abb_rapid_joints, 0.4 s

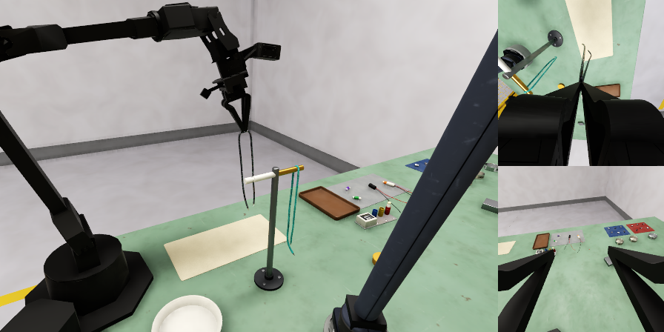R joints -68 -46 132 67 100 91, 266 -486 320, 78 48 -40, 52 -85 -1, 66. L joints 44 -16 98 14 84 -25, 257 211 283, 1 -34 -94, 94 33 -11, 1. Camera -309 131 439, 91 11 -39, 13 -99 2
T_ROB_R: MoveAbsJ [-67.7,-46.1,131.7,66.8,100.4,90.7], vmax, fine, tool0;
T_ROB_R: g_MoveTo 66.0;
T_ROB_L: MoveAbsJ [44.1,-15.9,98.0,14.0,83.6,-25.4], vmax, fine, tool0;
T_ROB_L: g_MoveTo 1.2;

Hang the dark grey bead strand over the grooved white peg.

T_ROB_L: MoveAbsJ [49.2,-22.9,101.8,14.7,88.9,-34.8], vmax, fine, tool0;
T_ROB_L: g_MoveTo 0.0;
